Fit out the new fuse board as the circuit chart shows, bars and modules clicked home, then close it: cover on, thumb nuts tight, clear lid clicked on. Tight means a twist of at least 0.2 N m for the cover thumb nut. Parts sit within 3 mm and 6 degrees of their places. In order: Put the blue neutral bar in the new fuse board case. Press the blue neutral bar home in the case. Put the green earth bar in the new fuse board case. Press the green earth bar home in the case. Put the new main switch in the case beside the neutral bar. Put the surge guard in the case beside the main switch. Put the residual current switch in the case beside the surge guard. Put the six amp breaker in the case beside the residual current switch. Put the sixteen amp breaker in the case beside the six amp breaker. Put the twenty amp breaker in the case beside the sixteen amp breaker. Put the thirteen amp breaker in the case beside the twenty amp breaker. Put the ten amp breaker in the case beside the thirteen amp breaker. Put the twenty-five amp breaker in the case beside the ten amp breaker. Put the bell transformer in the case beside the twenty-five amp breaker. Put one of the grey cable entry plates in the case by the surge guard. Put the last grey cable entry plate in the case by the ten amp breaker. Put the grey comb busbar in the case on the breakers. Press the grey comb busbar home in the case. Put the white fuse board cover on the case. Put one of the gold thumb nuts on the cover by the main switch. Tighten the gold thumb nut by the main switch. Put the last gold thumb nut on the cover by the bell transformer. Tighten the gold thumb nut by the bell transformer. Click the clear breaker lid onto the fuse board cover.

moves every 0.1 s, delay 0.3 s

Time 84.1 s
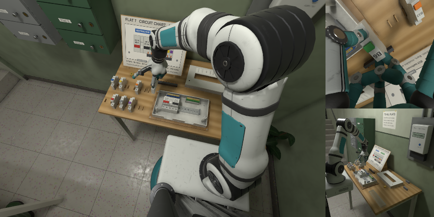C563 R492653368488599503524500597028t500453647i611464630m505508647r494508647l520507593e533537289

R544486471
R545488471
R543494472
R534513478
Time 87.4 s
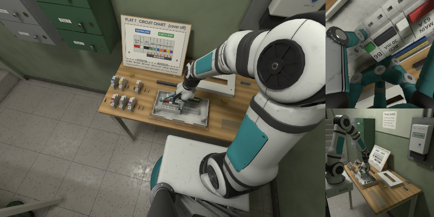C563 R526672345490599502522501597029t500454648i611464630m506509648r495509648l520507593e545532280

Rt500465496m503505500r497509501
Rt500484499m501502499r496512502
Rt500504501r496511504
Rt500514503r498507505
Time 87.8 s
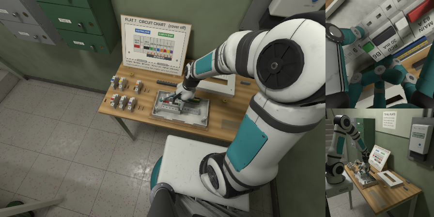C563 R526672345490599502522500598039t500443647i611464630m509511647r493509646l520507593e545532279

Rt500511502r503497502
Rr505492499
Rr504491499
Rr504489497
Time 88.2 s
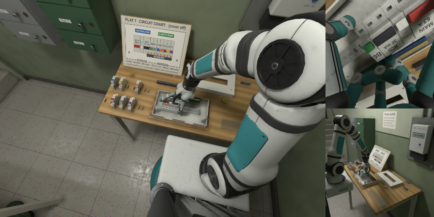C563 R526672345490599502522500598052t500431647i611464630m510513647r491516648l520507593e545532279

Rr501492498
Rr498497499
Rr495503500
R500499498r493507501
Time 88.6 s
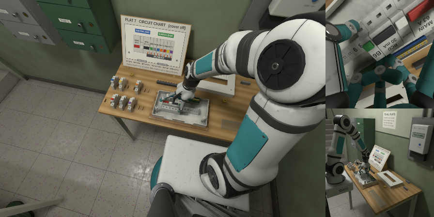C563 R526672345490599503522500598043t500436647i611464630m510513647r495508648l520507593e545532279

R500489498r494507501
R498478499r494509501
R486472501t500502500r499503500
R472474502t500503499r501500499
